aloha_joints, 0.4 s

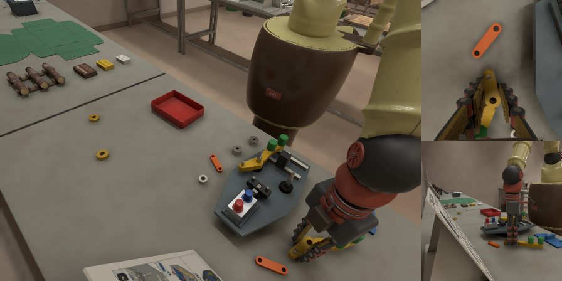R joints -27 45 31 66 0 37 56, 635 303 29, 0 0 -100, -50 -87 0, 25. Torso joints 273. Base. Camera 927 226 504, -60 -39 -70, -61 79 8
[-0.463, 0.791, 0.539, 1.159, 0.002, 0.644, 0.984, 0.19, 0.273, 0.000, 0.000, 0.000]

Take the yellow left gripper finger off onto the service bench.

[-0.463, 0.803, 0.539, 1.151, 0.001, 0.642, 0.985, 0.29, 0.273, 0.000, 0.000, 0.000]
